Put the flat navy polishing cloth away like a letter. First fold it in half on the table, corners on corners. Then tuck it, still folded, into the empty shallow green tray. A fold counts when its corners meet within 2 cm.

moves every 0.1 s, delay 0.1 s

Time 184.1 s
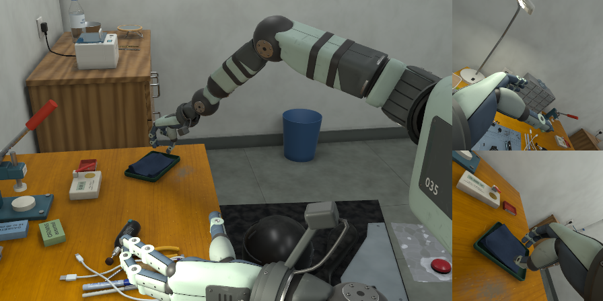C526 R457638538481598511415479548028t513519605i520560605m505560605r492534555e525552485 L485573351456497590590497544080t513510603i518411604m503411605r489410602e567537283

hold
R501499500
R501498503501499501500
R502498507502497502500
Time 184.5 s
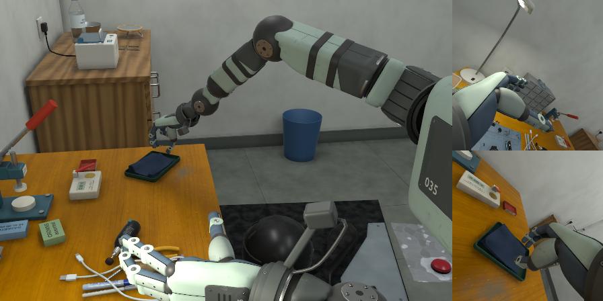C526 R457638539481598511415479547028t513519605i520560605m505560605r492534555e526552485 L484573351456497590590497544080t513510603i518411604m503411605r489410602e567537283

R502498515504493504500
R502498521506490506500
R503499525507488507500
R503498526508487508500
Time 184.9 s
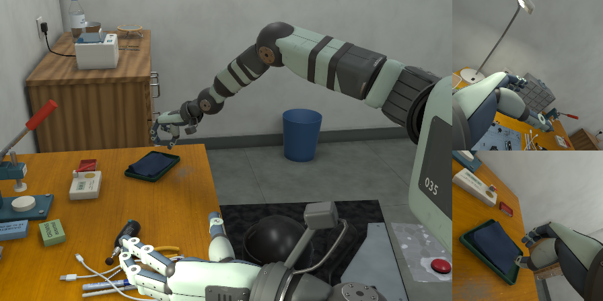C526 R457638546474595515412470536028t513519605i520560605m505560605r492534555e528556489 L484573351456497590590497544080t513510603i518411604m503411605r489410602e567537283

R504498527508487508500
R503498526508488508500
R503498521506490506500
R504497518505494504500
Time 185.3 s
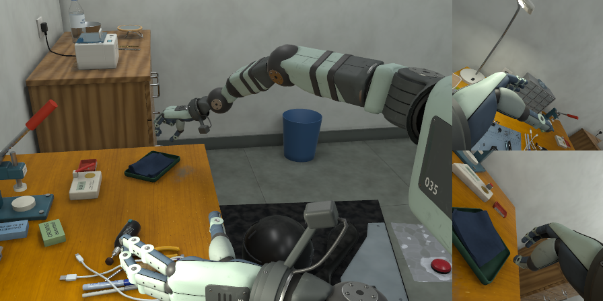C526 R458638558461590520411458515028t513519605i520560605m505560605r492534555e535570500 L484573351456497590590497544080t513510603i518411604m503411605r489410602e567537283

R508491528506499505500e518535510
R503494516505496505500e522537509
R496505493501491503500e513525504
R498505493500493502500e497509495
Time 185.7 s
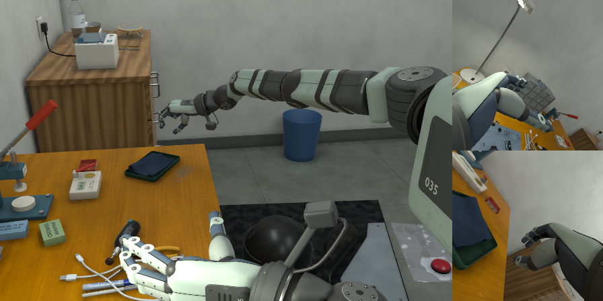C526 R459636566455586523412452506028t513519605i520560605m505559605r492534555e544585505 L484573352456497590590497544080t513510603i518411604m503411605r489410602e567537283

R499498497500495502500e491502493
R500496498
hold
hold
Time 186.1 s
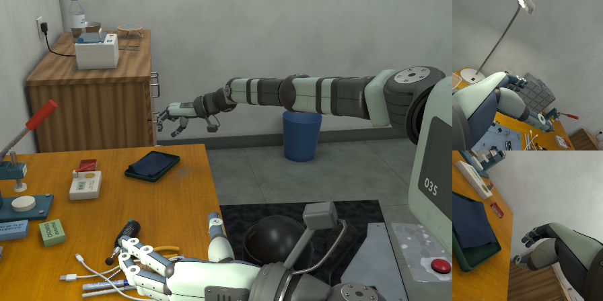C526 R458637565452585520413451501028t513519605i520560605m505559605r492534555e543587504 L484573351456497590590497544080t513510603i518411604m503411605r489410602e567537283

R504494501501503500500t500499500i500501500m500501500
R507492495500503499500t500496500i500504500m500505500
R510490484498503498500t500492500i500508500m500508500e472468481
R512488479498504498500t500490500i500510500m500511500e473461479
